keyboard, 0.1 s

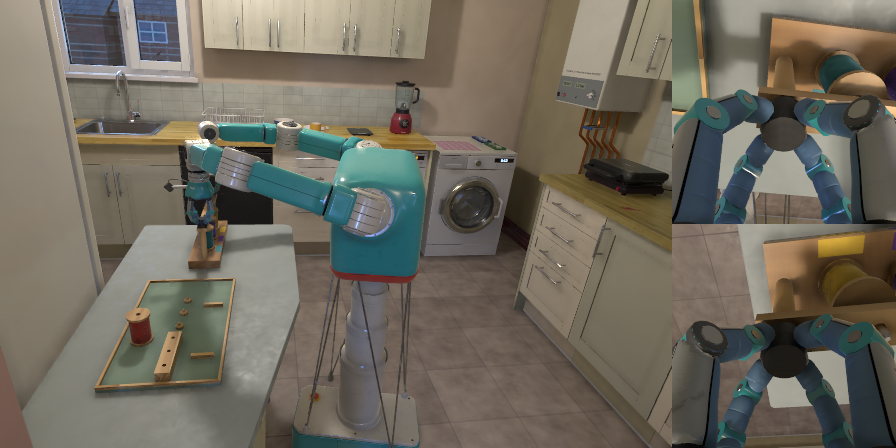R -437 536 1521, 0 100 0, -67 0 -75, 23, tips 0 -17 122, 18 0 122, 0 19 122, -18 0 122. L -392 534 1232, -1 100 -1, -87 -1 49, 23, tips 0 18 122, 18 0 122, 0 -18 122, -18 0 122. Base. Camera 703, 2 39 92, 100 -5 0

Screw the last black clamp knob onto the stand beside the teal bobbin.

R> e12 x15 L> e12 x15
